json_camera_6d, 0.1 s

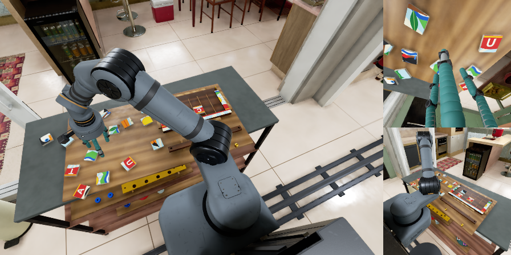R -397 81 770, -18 55 81, 98 12 13, 71. Base. Camera 766, 0 -57 -82
{"arm": {"position": [-0.397, 0.081, 0.770], "rotation": [0.021, -0.824, 0.566, 0.984, 0.117, 0.135], "gripper": 0.071}, "base": [0.000, 0.000, 0.000]}

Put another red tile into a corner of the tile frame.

{"arm": {"position": [-0.445, 0.104, 0.753], "rotation": [0.000, -0.826, 0.563, 0.977, 0.119, 0.174], "gripper": 0.071}, "base": [0.000, 0.000, 0.000]}
